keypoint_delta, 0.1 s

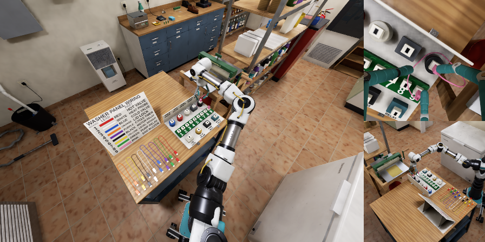R 150 758 746, 3 100 3, 72 -4 69, 48, tips 0 -29 200, 27 15 199, -27 16 200. Base. Head -71 56. Camera 900, 0 83 55, 100 0 0

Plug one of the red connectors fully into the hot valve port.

R452480424540503501510494512t500500500i498499500m502499500 B500500500
